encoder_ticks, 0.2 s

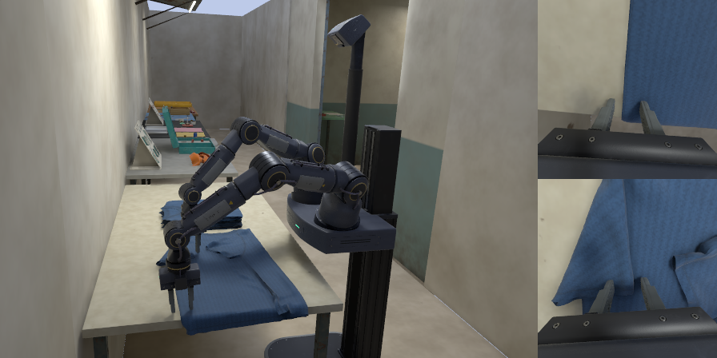R joints -27 76 -22 67 4 45 90, 565 -26 27, 0 0 -100, -96 -28 0, 43. L joints 18 70 2 50 -25 60 -90, 613 349 23, -5 0 -100, -100 -6 5, 40. Torso joints 591. Base. Camera 650 1474 706, -24 -94 -26, -97 23 4
1741,2912,1792,2814,2095,2562,3078,43,2249,2845,2068,2614,1760,2727,1019,40,591,0,0,2048

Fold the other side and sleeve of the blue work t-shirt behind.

1741,2912,1792,2814,2095,2563,3078,43,2249,2849,2068,2608,1760,2728,1018,40,591,0,0,2048
